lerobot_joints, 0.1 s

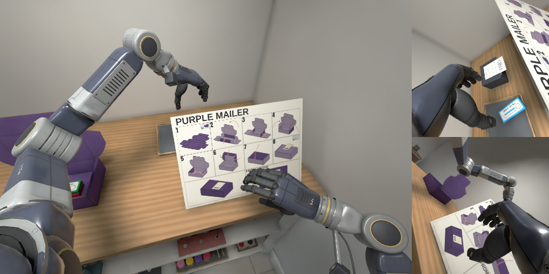R joints 97 30 -97 121 103 -62 -75, 368 -60 143, 37 65 -66, 2 70 71, 60, tips 15 10 124, 21 85 126, 4 85 125, -12 86 121, -27 87 109. L joints 38 85 -58 73 80 -78 -21, 616 173 236, 14 6 -99, -64 76 -5, 83, tips 15 2 124, 21 -95 126, 4 -97 125, -12 -94 121, -28 -96 106. Torso joints 529. Base. Head 12 44. Camera 114 17 575, 70 15 -70, 21 -98 0
{"right_j1.pos": 96.8, "right_j2.pos": 30.2, "right_j3.pos": -96.7, "right_j4.pos": 120.7, "right_j5.pos": 102.6, "right_j6.pos": -62.3, "right_j7.pos": -74.7, "right_grip.pos": 63, "right_thumb_x.pos": 15.3, "right_thumb_y.pos": 9.5, "right_thumb_z.pos": 124.3, "right_index_x.pos": 20.7, "right_index_y.pos": 84.6, "right_index_z.pos": 125.6, "right_middle_x.pos": 4.3, "right_middle_y.pos": 84.8, "right_middle_z.pos": 125.2, "right_ring_x.pos": -12.3, "right_ring_y.pos": 85.8, "right_ring_z.pos": 121.2, "right_little_x.pos": -27.3, "right_little_y.pos": 87.3, "right_little_z.pos": 109.3, "left_j1.pos": 37.7, "left_j2.pos": 84.8, "left_j3.pos": -58.4, "left_j4.pos": 73.3, "left_j5.pos": 80.4, "left_j6.pos": -78.1, "left_j7.pos": -21.4, "left_grip.pos": 86, "left_thumb_x.pos": 15.1, "left_thumb_y.pos": 1.7, "left_thumb_z.pos": 124.3, "left_index_x.pos": 21.3, "left_index_y.pos": -95.3, "left_index_z.pos": 125.7, "left_middle_x.pos": 4.0, "left_middle_y.pos": -96.8, "left_middle_z.pos": 125.3, "left_ring_x.pos": -12.3, "left_ring_y.pos": -94.4, "left_ring_z.pos": 121.2, "left_little_x.pos": -28.0, "left_little_y.pos": -96.4, "left_little_z.pos": 106.4, "t1.pos": 529.3, "forward.pos": 0.0, "left.pos": 0.0, "turn_left.pos": 0.0, "pan.pos": 12.0, "tilt.pos": 43.9}

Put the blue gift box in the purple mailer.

{"right_j1.pos": 96.8, "right_j2.pos": 30.1, "right_j3.pos": -96.7, "right_j4.pos": 120.7, "right_j5.pos": 102.6, "right_j6.pos": -62.3, "right_j7.pos": -74.7, "right_grip.pos": 62, "right_thumb_x.pos": 15.4, "right_thumb_y.pos": 9.3, "right_thumb_z.pos": 124.3, "right_index_x.pos": 20.8, "right_index_y.pos": 84.9, "right_index_z.pos": 125.6, "right_middle_x.pos": 4.3, "right_middle_y.pos": 85.1, "right_middle_z.pos": 125.2, "right_ring_x.pos": -12.3, "right_ring_y.pos": 86.2, "right_ring_z.pos": 121.1, "right_little_x.pos": -27.4, "right_little_y.pos": 87.3, "right_little_z.pos": 109.3, "left_j1.pos": 35.7, "left_j2.pos": 81.4, "left_j3.pos": -60.2, "left_j4.pos": 65.3, "left_j5.pos": 77.7, "left_j6.pos": -73.9, "left_j7.pos": -20.6, "left_grip.pos": 78, "left_thumb_x.pos": 15.2, "left_thumb_y.pos": -3.3, "left_thumb_z.pos": 124.3, "left_index_x.pos": 21.3, "left_index_y.pos": -91.3, "left_index_z.pos": 125.7, "left_middle_x.pos": 4.0, "left_middle_y.pos": -92.3, "left_middle_z.pos": 125.3, "left_ring_x.pos": -12.3, "left_ring_y.pos": -89.4, "left_ring_z.pos": 121.2, "left_little_x.pos": -27.9, "left_little_y.pos": -92.8, "left_little_z.pos": 108.1, "t1.pos": 529.1, "forward.pos": 0.1, "left.pos": 0.3, "turn_left.pos": 0.0, "pan.pos": 11.9, "tilt.pos": 43.9}
